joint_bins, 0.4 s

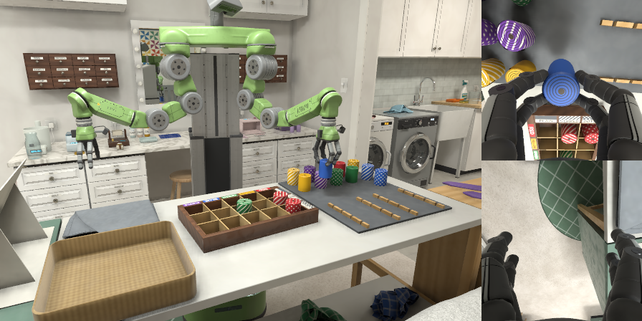R joints 74 -21 77 60 112 156 38, 178 -558 176, 0 0 -100, 100 1 0, 126, tips 18 -74 147, 18 74 147, -18 74 147, -18 -74 147. L joints 31 -26 77 65 112 155 -83, 386 404 167, 0 1 -100, 96 26 1, 33, tips 18 24 146, 18 -25 146, -18 -26 146, -18 25 146. Torso joints 759. Base. Camera 1569 -197 535, -94 19 -27, 20 98 -1

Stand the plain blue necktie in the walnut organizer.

128 128 128 128 128 128 128 255 128 128 128 128 128 128 128 128 128 128 128 128 75 118 124 145 116 142 169 37 128 128 128 128 128 128 128 128 128 128 128 128 128 128 128 128
